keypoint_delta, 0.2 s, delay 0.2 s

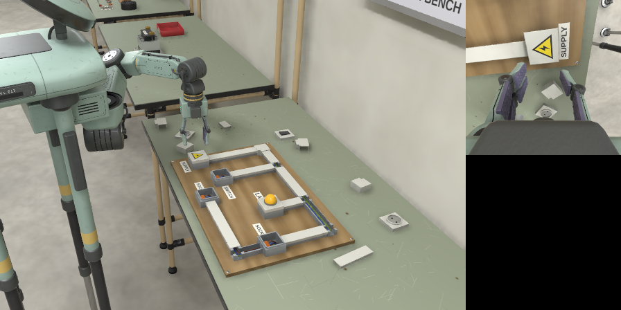R -126 787 1410, 0 100 0, -97 0 -23, 58. Base. Camera 876, 0 52 86, 100 0 0

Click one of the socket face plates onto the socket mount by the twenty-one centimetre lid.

R468499606513500472486501527 B500500500
